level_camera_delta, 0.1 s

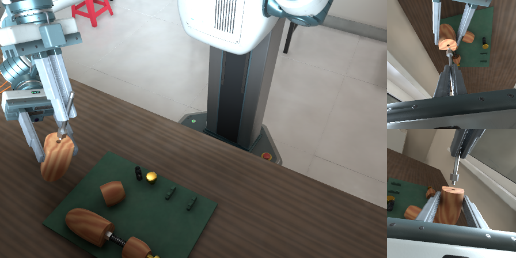R -282 559 439, 51 19 -84, -75 -38 -54, 57. L -240 457 452, 18 86 -47, 56 30 77, 8. Base. Camera 748, 0 74 67, 100 -1 0

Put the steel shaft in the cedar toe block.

R500500500500500500490 L498501500500500500493 B500500500
